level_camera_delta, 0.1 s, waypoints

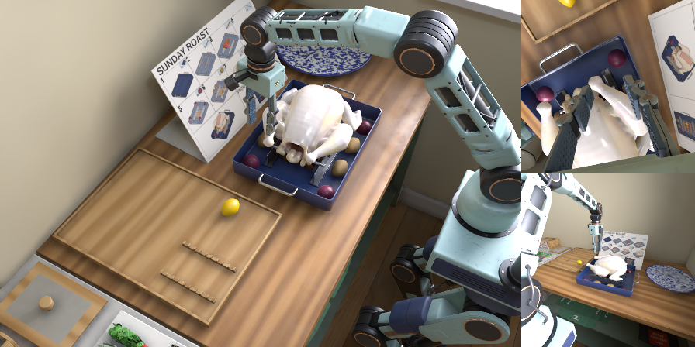R -2 972 955, 0 100 -1, -77 0 64, 50. Base. Camera 1148, 0 78 63, 100 0 0

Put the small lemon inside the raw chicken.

R500499499501501500500 B500506500
